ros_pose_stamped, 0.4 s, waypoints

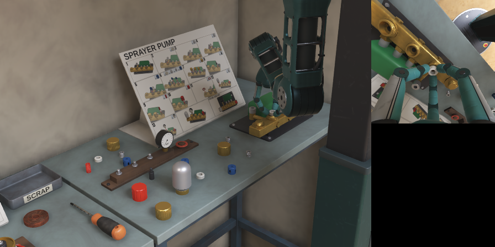R 308 -210 78, 2 -9 -100, -29 95 -9, 18, tips 0 -17 152, 15 8 153, -15 9 153. Base. Camera -550 897 707, 68 -59 -44, -67 -74 -3
pose: {position: {x: 0.3085, y: -0.2098, z: 0.0781}, orientation: {x: -0.145, y: 0.989, z: -0.044, w: 0.004}}
gripper: {position: 0.0178}
thumb: {thumb_x: 0.0000, thumb_y: -0.0175, thumb_z: 0.1521}
index: {index_x: 0.0147, index_y: 0.0085, index_z: 0.1526}
middle: {middle_x: -0.0148, middle_y: 0.0086, middle_z: 0.1526}
base: {forward: 0.0000, left: 0.0000, turn_left: 0.000}

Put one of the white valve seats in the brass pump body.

pose: {position: {x: 0.3073, y: -0.2067, z: 0.0769}, orientation: {x: -0.144, y: 0.989, z: -0.040, w: 0.005}}
gripper: {position: 0.0032}
thumb: {thumb_x: 0.0000, thumb_y: -0.0136, thumb_z: 0.1512}
index: {index_x: 0.0084, index_y: 0.0049, index_z: 0.1497}
middle: {middle_x: -0.0085, middle_y: 0.0049, middle_z: 0.1497}
